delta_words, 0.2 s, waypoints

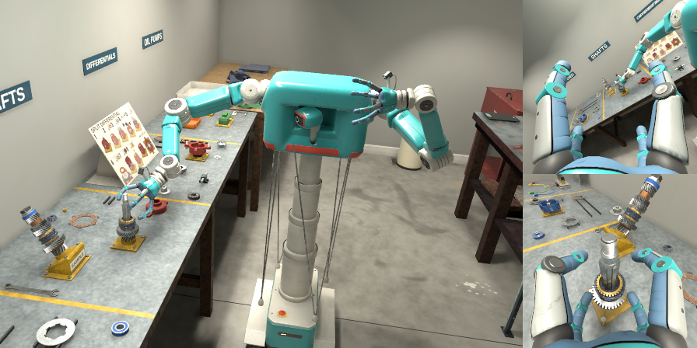R -412 813 1367, -56 45 -70, -36 63 69, 82, tips 0 -47 123, 47 0 123, 0 48 123, -48 0 123. L 328 392 1395, -98 14 12, 10 -12 99, 126, tips 0 73 123, 73 0 123, 0 -73 123, -73 0 123. Base. Camera 957, 3 43 90, 100 -6 0

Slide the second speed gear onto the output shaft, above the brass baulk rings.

R right 18 up 11 away 29 cw 2 tipright 2 close 7t500503500i495500500m500495500r505500500 L away 1 tipaway 0
